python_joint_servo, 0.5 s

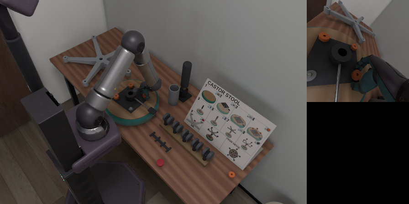R joints -7 52 -3 108 -92 -35 35, 485 140 86, 0 0 -100, 37 93 0, 44, tips 15 17 125, 24 76 125, 6 77 125, -10 40 66, -22 40 59. Torso joints 671. Base. Camera -192 -673 1307, 43 47 -77, 74 -67 1
arm.servo_j([-0.115, 0.903, -0.049, 1.885, -1.600, -0.604, 0.604])
arm.gripper.move(0.044)
arm.move_thumb(0.015, 0.017, 0.125)
arm.move_index(0.024, 0.076, 0.125)
arm.move_middle(0.006, 0.077, 0.125)
arm.move_ring(-0.010, 0.040, 0.066)
arm.move_little(-0.022, 0.040, 0.059)
torso.move(0.671)
base.move(0.000, 0.000, 0.000)

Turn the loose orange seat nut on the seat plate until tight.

arm.servo_j([-0.159, 0.966, -0.122, 1.714, -1.993, -0.836, 0.647])
arm.gripper.move(0.045)
arm.move_thumb(0.015, 0.017, 0.124)
arm.move_middle(0.006, 0.076, 0.125)
